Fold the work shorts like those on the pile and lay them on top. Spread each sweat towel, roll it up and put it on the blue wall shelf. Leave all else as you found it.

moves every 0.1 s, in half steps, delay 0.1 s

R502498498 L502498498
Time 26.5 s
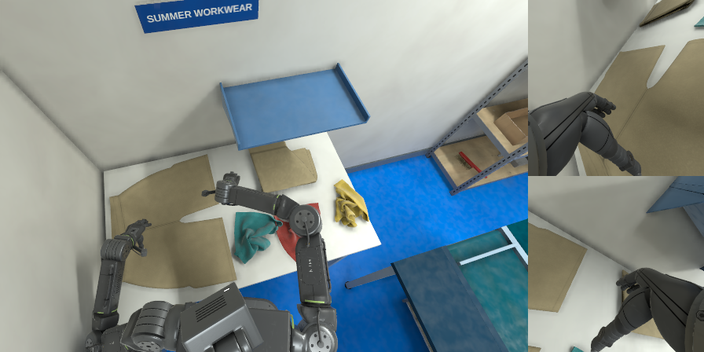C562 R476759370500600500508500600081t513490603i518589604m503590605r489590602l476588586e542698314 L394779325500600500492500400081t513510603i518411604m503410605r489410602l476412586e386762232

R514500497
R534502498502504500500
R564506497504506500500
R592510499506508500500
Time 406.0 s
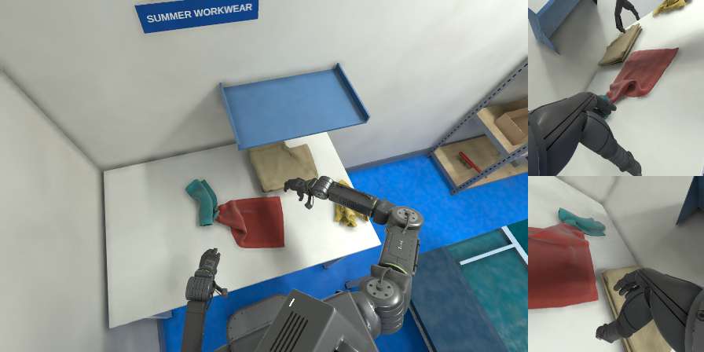C562 R546772370499600500421500561061t512502605i518576605m503576605r490577602l477578591e616699312 L465768291492600501481500402081t513511603i518413605m503410606r489410602l477415587e457743195

R544498531502508498500 B488508512
R542498531500508500500 B488508511
R540498531500506500500 B489507511
R538498529500506500500 B489507511
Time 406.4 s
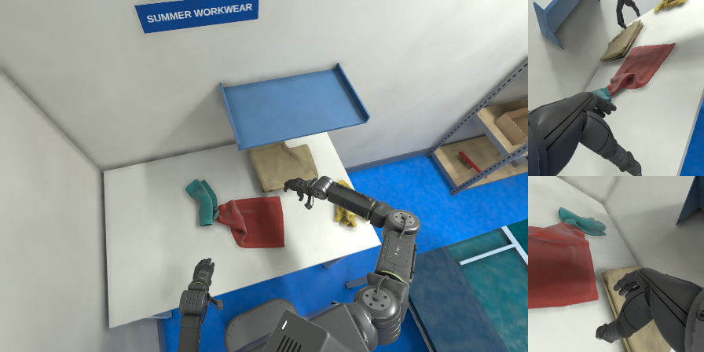C562 R546772370500600500421500562061t512502605i518576605m503576605r490577602l477578591e613699308 L461768282492600501484500401081t513511603i518413605m503410606r489410602l477415587e456743186

R536498525 B490507510
R534498524502506500500 B491506509
R530498522 B492505508
R528498520500504500500 B492505508
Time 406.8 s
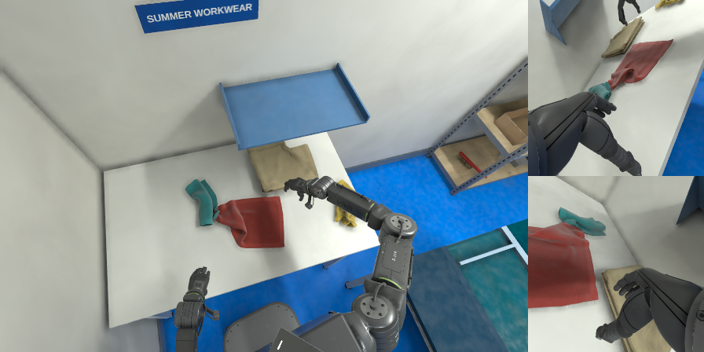C562 R546772370500600500421500561061t512502605i518576605m503576605r490577602l477578591e610698306 L458768275492600501487500401081t513511603i518413605m503410606r489410602l477415587e456743179

R525498518500504500500 B493505507
R521498515500504500500 B494504506
R517498513 B495503505
R515500511500502500500 B496503504
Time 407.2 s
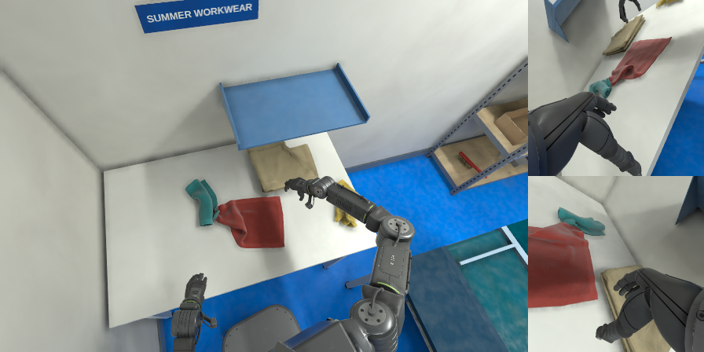C562 R546772370499600500421500562061t512502605i518576605m503576605r490577602l477578591e607698304 L456768270492600501489500401081t513511603i518413605m503410606r489410602l477415587e456743175

R513500509 B497502503
R510498505500502500500 B498502503
hold
R504498500
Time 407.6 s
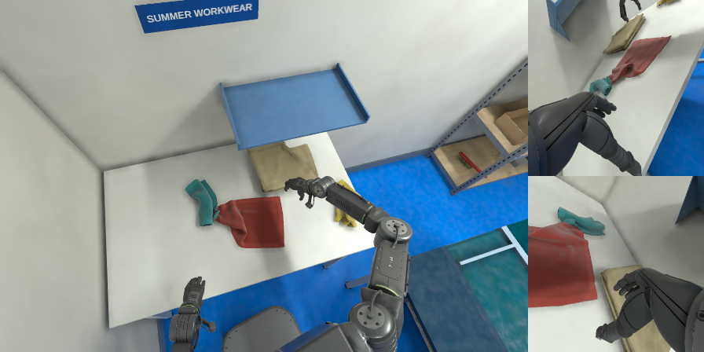C562 R546772371499600500421500562061t512502605i518576605m503576605r490577602l477578591e606699303 L455768268492600501490500400081t513511603i518413605m503410606r489410602l477415587e456743173

hold
hold
hold
hold
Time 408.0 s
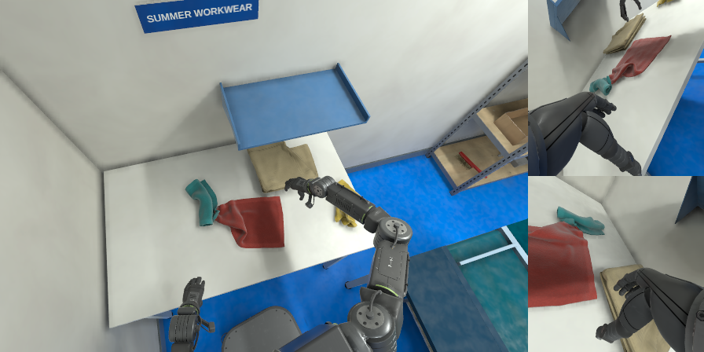C562 R547772371499600500421500562061t512502605i518576605m503576605r490577602l477578591e606699303 L455768268492600501490500400081t513511603i518413605m503410606r489410602l477415587e456743173

hold
L500500498
L506500504502506498500
L517502511504514496500
L528502520507524491500
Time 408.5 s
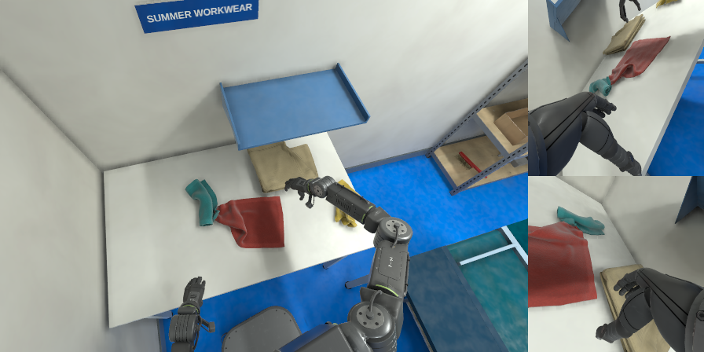C562 R547772371499600500421500562061t512502605i518576605m503576605r490577602l477578591e606699303 L457768269493600502487501401081t513511603i518413605m503410606r489410602l477415587e456743174

L540502529511532487500
L553500538517540483500e486504525
L563496546522548478500e484504531
L570488551530552476500
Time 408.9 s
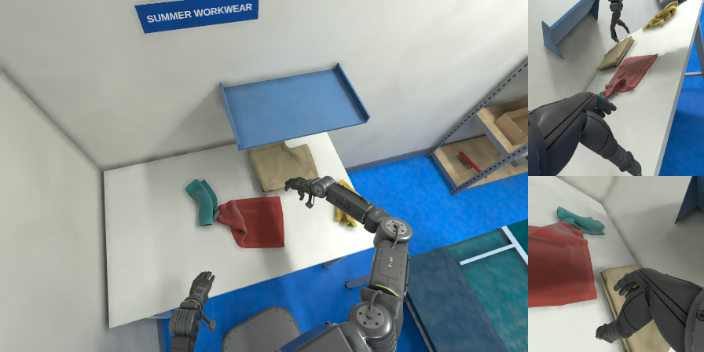C562 R547772371499600500421500562061t512502605i518576605m503576605r490577602l477578591e606699303 L465769275502599510467510406081t513511603i518413605m503410606r489410602l477415587e453744177

L572480557538554471500
L569470563544550469500
L561462568550544464500e466496553
L548452575554534464500e460492557
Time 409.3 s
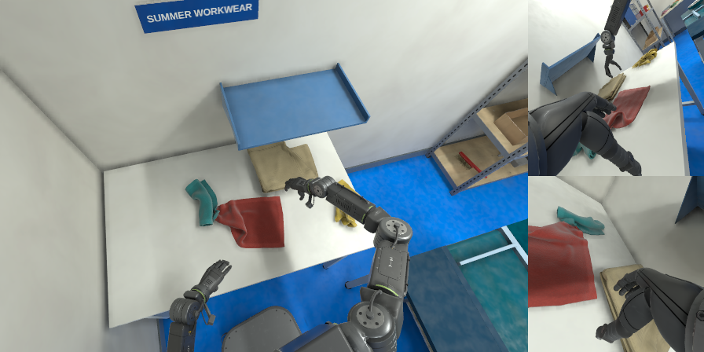C562 R547772371499600500421500562061t512502605i518576605m503576605r490577602l477578591e606699303 L477765286524593528445537425081t513511603i518413605m503410606r489410602l477415587e449744185

L528446582555522462500e456488559
L504444590556508464500e458486563
L475446598552492466500e458484563
L445454604546476471500e459480565
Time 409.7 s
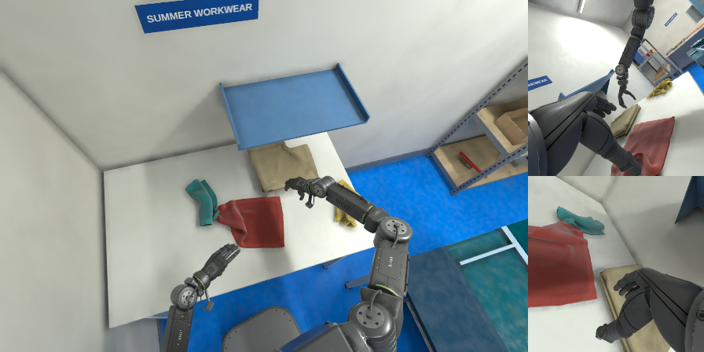C562 R547772371499600500421500562061t512502605i518576605m503576605r490577602l477578591e606699303 L481755302544574551450568446081t513511603i518413605m503410606r489410602l477415587e442741195

L416466610536462475500e458476563
L386480611527448484500e458470561
L361494604514438495500e456468555
L342512592500432504500e455464549
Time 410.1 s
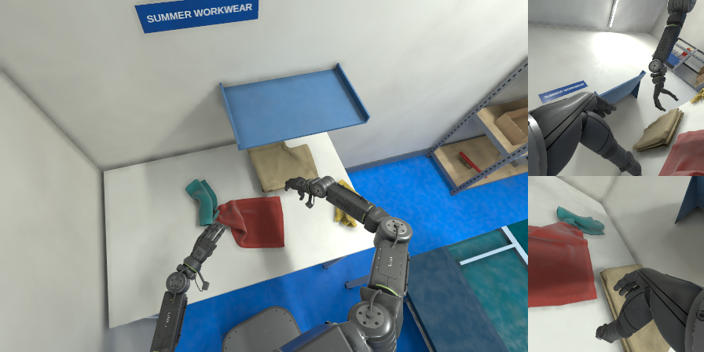C562 R547772371499600500421500562061t512502605i518576605m503576605r490577602l477578591e606698303 L465750321536558573471581450081t513511603i518413605m503410606r489410602l477415587e435737205

L331532574485430511500e455462543
L327548555473434516500e457460541
L332562532461440519500e459458537
L342570511451448520500e460458535
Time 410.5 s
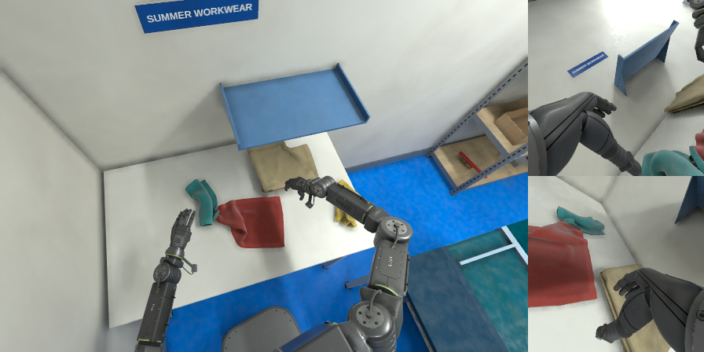C562 R547772371499600500421500562061t512502605i518576605m503576605r490577602l477578591e606698303 L436757332504568573488573433081t513511603i518413605m503410606r489410602l477415587e428731212

L357572494445456518500e464458533
L376570479443466514500e468462528
L393562468443476510500e472464526
L413554460446484508500e476466522
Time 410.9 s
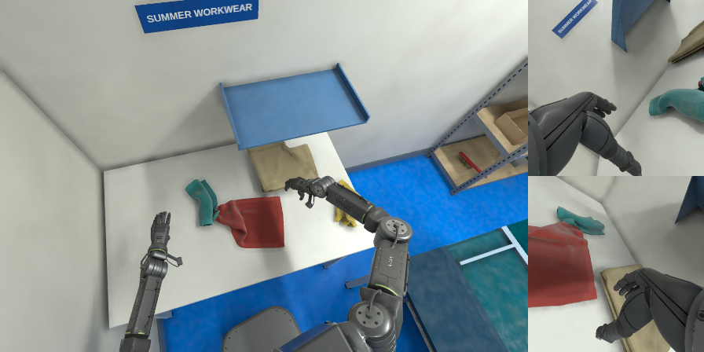C562 R547772371499600500421500562061t512502605i518576605m503576605r490577602l477578591e606699303 L413770330484586548499548412081t513511603i518413605m503410606r489410602l477415587e422724216

L431542459452490503500e479468520
L447532462460494501500e481472517
L460524467468498498500e485476515
L472516472474500498500e489482513
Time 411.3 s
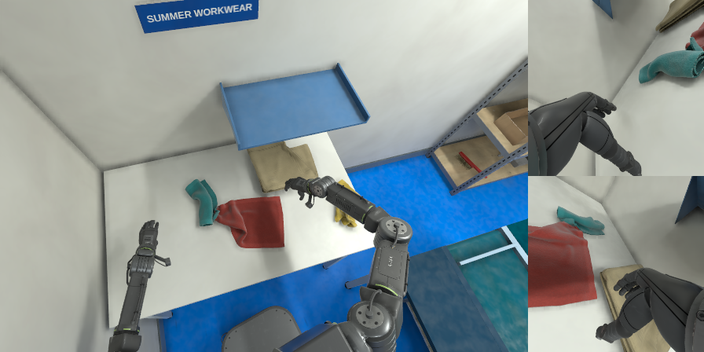C562 R546772371499600500421500562061t512502605i518576605m503576605r490577602l477578591e606698303 L403777323481595525503525403081t513511603i518413605m503410606r489410602l477415587e419719218

L482508479482500497500
L491504487490500499500
L495500492
hold
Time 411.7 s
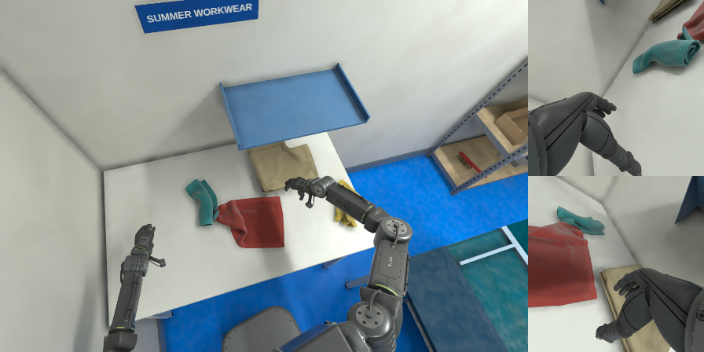C562 R547772371499600500421500562061t512502605i518576605m503576605r490577602l477578591e607698303 L401778320482597517503518402081t513511603i518413605m503410606r489410602l477415587e417718219

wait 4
L500498496
hold
hold
hold
R495498490500494500500
R491500483500486500500
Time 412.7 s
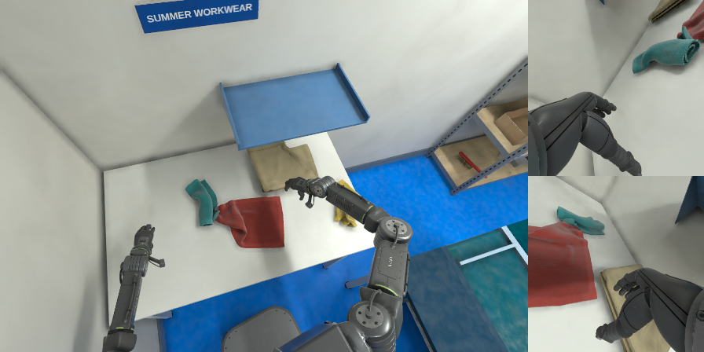C562 R546772371499600500421500561061t512502605i518576605m503576605r490577602l477578591e607699303 L401778320482597517503517402081t513511603i518413605m503410606r489410602l477415587e417718219

R484504473500478500500
R477510466500470500500
R473516460500466500500
R473522458500464500500
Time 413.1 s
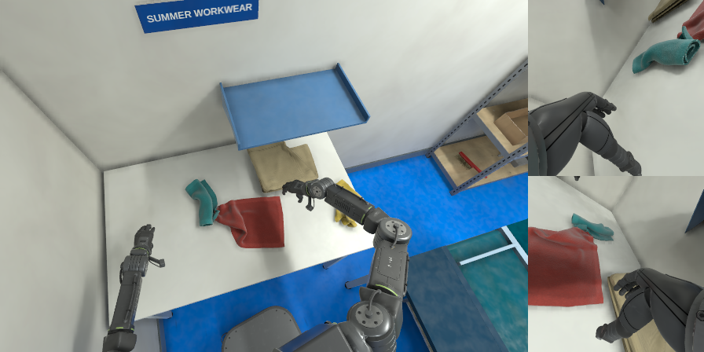C562 R543774366500600500413500549061t512502605i518576605m503576605r490577602l477578591e606700303 L401778320482597517503517402081t513511603i518413605m503410606r489410602l477415587e417718219

R473530458500462500500
R473534458502462500500
R473540458500462500500
R473542460500462500500
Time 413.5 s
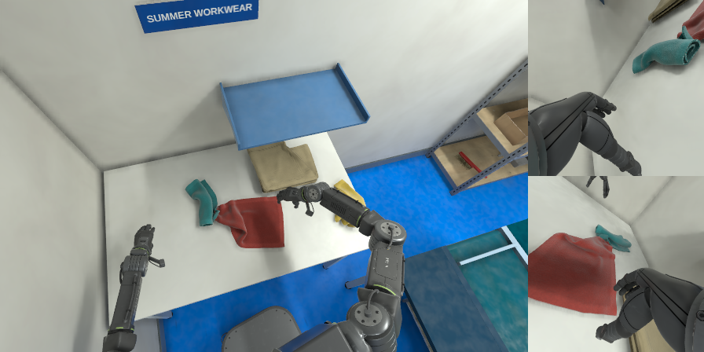C562 R539779360500600500404500529061t512502605i518576605m503576605r490577602l477578591e603704302 L401778320482597517503517402081t513511603i518413605m503410606r489410602l477415587e417718219

R473546460500462500500
R473550460500464500500
R475558460502466500500
R475566460500470500500
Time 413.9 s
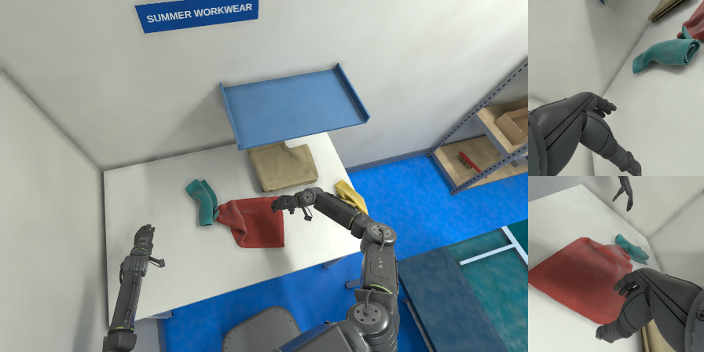C562 R534788353500600500400500508061t512502605i518576605m503576605r490577602l477578591e598710302 L401778320482597517503517402081t513511603i518413605m503410606r489410602l477415587e417718219

R480562467500476500500
R484550473500484500500
R491530485
R495514490
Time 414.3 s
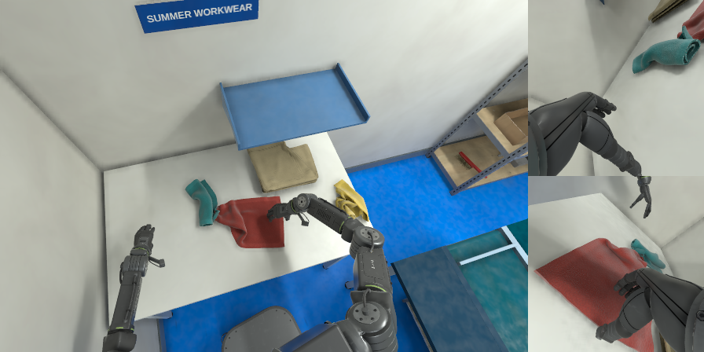C562 R531797349500600500400500497061t512502605i518576605m503576605r490577602l477578591e592716301 L401778320482597517503517402081t513511603i518413605m503410606r489410602l477415587e417718219

R500504496500498500500
hold
hold
R500498498
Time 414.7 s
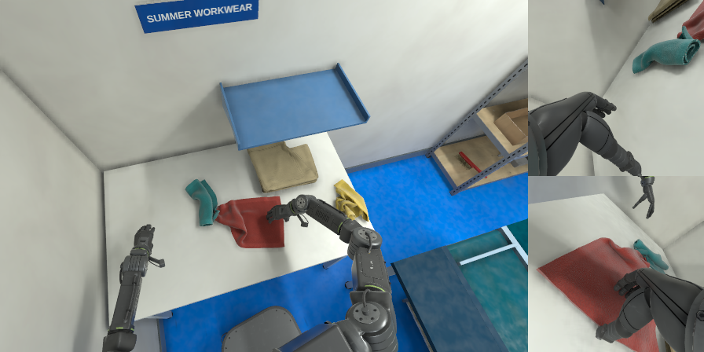C562 R531798349500600500400500496061t512502605i518576605m503576605r490577602l477578591e591716300 L401778320482597517503517402081t513511603i518413605m503410606r489410602l477415587e417718219

R500500498
R500504498
R500510498
R500512498
R502512498
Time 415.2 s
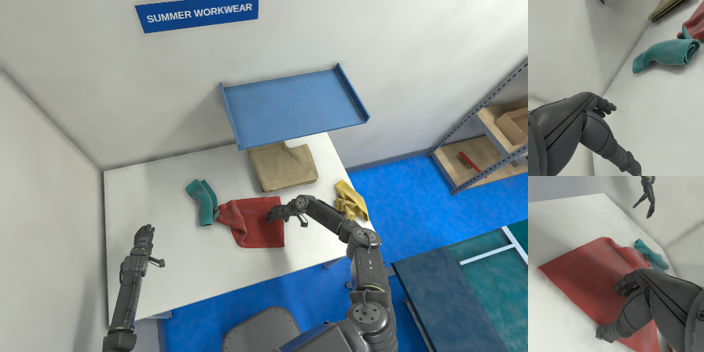C562 R531799349500600500400500496061t512502605i518576605m503576605r490577602l477578591e590717300 L401778320482597517503517402081t513511603i518413605m503410606r489410602l477415587e417718219

R502512498
R500510498
hold
hold
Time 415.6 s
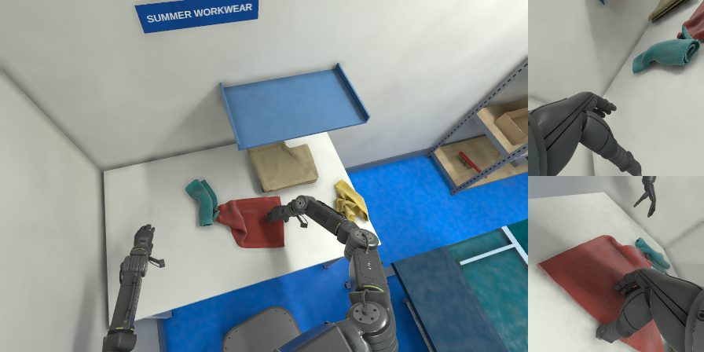C562 R531800349499600500400499496061t512502605i518576605m503576605r490577602l477578591e589718300 L401778320482597517503518402081t513511603i518413605m503410606r489410602l477415587e417718219

hold
Rt500503500i500497500m500497500r500498500l500498501
Rt500505500i500495500m500495500r500496500l500495501
Ri500495500r500496500
Rt500505500i500494500m500495501r500496500l500495500
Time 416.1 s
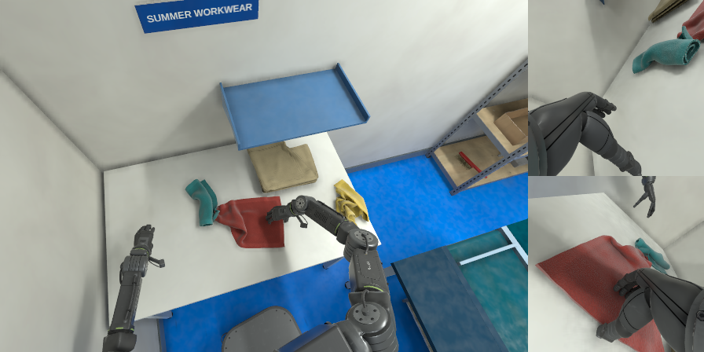C562 R530801349499600500400499496056t512505605i518574605m503574605r490574602l477574592e589718300 L401778320482597517503518402081t513511603i518413605m503410606r489410602l477415587e417718219

Rt500504500i500494500m500495501r500495500l500496500
Rt500504500i500494500l500496500
Rt500504500i500495500m500495500r500495500l500496500
Rt500504500i500495500m500495500r500495500l500496500
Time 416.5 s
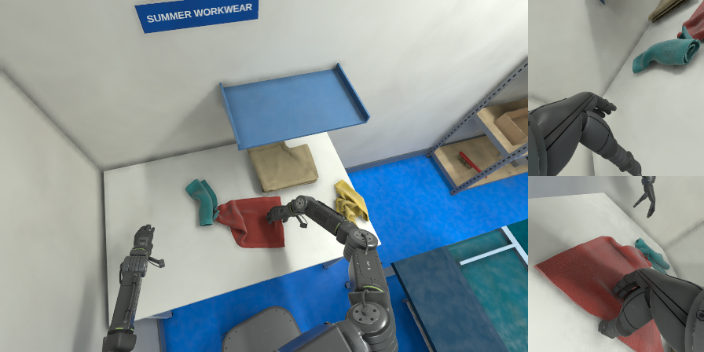C562 R530800349499600500400499496047t513510605i518569605m503570605r490569602l477568592e589718300 L401778320482597517503518402081t513511603i518413605m503410606r489410602l477415587e417718219

Rt500504500i500495500m500495500r500495500l500496500
Rt500504500i500495500m500495500r500495500l500496500
Rt500504500i500495500r500495500l500495500
Rt500504500i500495500m500496500r500494500l500495500
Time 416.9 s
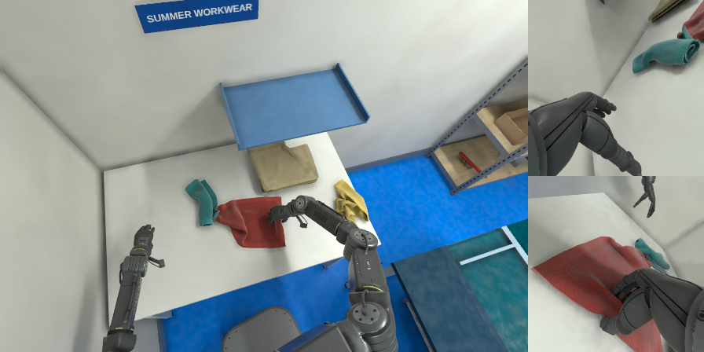C562 R530800349499600500400499496038t513515605i518565605m503565605r490563602l477563592e589718300 L400778320482597517503518402081t513511603i518413605m503410606r489410602l477415587e417718219

Rt500504500m500496501r500494500l500495500
Rt500504500i500495500m500496501r500494500l500495500
Rt500505500m500496500r500494500l500495500
Rt500505500i500495500m500495500r500494500l500495500
